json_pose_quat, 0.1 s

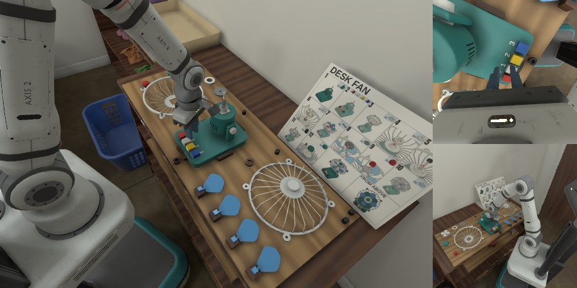R 442 -95 94, 0 -1 -100, -100 -7 0, 22. Base. Camera 54 -438 674, 53 34 -78, 57 -82 3
{"arm": {"position": [0.442, -0.095, 0.094], "rotation": [0.003, 0.733, -0.680, 0.003], "gripper": 0.022}, "base": [0.000, 0.000, 0.000]}

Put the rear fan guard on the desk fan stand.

{"arm": {"position": [0.466, -0.070, 0.094], "rotation": [0.000, 0.821, -0.572, -0.001]}, "base": [0.000, 0.000, -0.001]}
